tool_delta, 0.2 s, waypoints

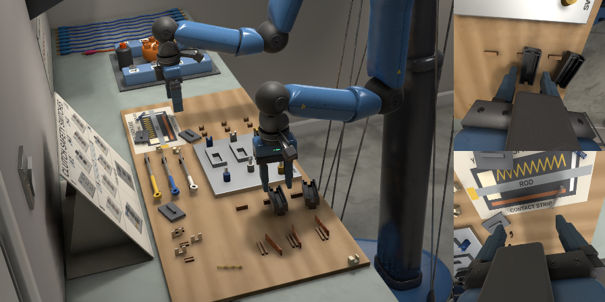R -224 796 1692, 0 100 0, -26 0 97, 94. L 50 811 1227, 0 100 1, 99 0 14, 45. Base. Camera 890, -4 50 86, 100 8 0

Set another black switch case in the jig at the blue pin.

R500500500 L494499508500499500500 B500500500
